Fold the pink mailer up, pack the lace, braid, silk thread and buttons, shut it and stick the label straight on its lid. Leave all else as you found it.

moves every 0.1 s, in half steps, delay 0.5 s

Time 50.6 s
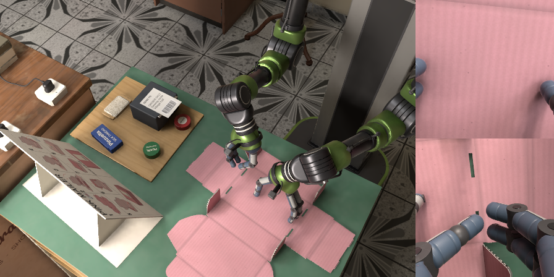C556 R514777415485598488423496563006t500488645i512512646m488511646e552751501 L539792388485596478422502562109t500562645i512438647m488434645e632751436

R503500552467496465500
R510510551468496468500
R522526543478498477500
R531538529487498485500
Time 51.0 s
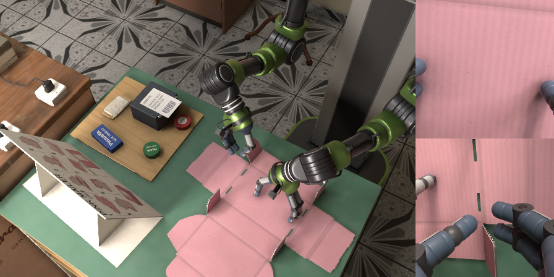C556 R514773423504595470423522559013t500484645i512515647m488515647e554752508 L539792388485596478422502562109t500562645i512438647m488434645e632751437

R533542510
R528538497
R517526492
R510516493
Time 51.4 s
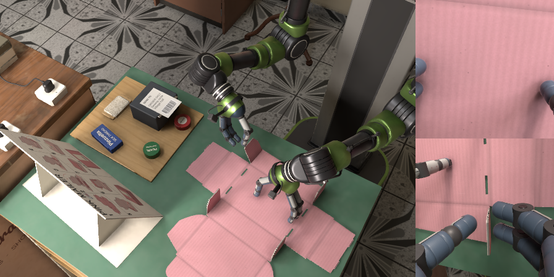C556 R515772432523585453428548551014t500484645i512515647m488515647e558753514 L539792388485596478422502562109t500562645i512438647m488434645e632751436

hold
hold
hold
R504496491501502503500
